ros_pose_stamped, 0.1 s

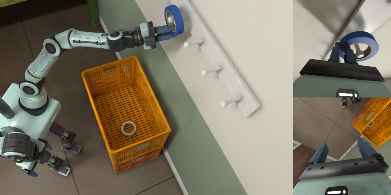R 286 -174 1257, 0 0 -100, 0 100 0, 94. L 579 434 1456, 86 48 16, -29 21 93, 20. Camera 664 -239 2237, -9 42 -90, 94 35 6
right_pose: {position: {x: 0.2859, y: -0.1738, z: 1.2575}, orientation: {x: 0.000, y: 1.000, z: 0.001, w: 0.001}}
right_gripper: {position: 0.0940}
left_pose: {position: {x: 0.5795, y: 0.4336, z: 1.4561}, orientation: {x: 0.229, y: 0.607, z: 0.584, w: 0.489}}
left_gripper: {position: 0.0200}

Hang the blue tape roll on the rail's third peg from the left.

right_pose: {position: {x: 0.2859, y: -0.1738, z: 1.2575}, orientation: {x: 0.000, y: 1.000, z: 0.001, w: 0.000}}
left_pose: {position: {x: 0.5975, y: 0.4519, z: 1.4466}, orientation: {x: 0.229, y: 0.605, z: 0.585, w: 0.489}}
left_gripper: {position: 0.0000}
